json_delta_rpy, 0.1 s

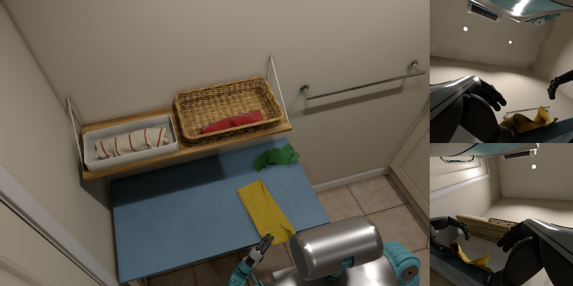R 325 -121 11, 70 70 -18, 13 12 98, 53, tips 15 13 124, 22 81 125, 4 81 126. L 363 28 27, 53 -84 -7, -4 6 -100, 43, tips 15 -17 124, 21 -76 126, 4 -76 126. Base. Camera -85 346 1386, 60 -14 -79, -27 -96 -3

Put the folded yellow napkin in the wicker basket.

{"right": {"grip": 0.56}, "left": {"position": {"x": -0.5, "y": -0.7, "z": -0.8}}}
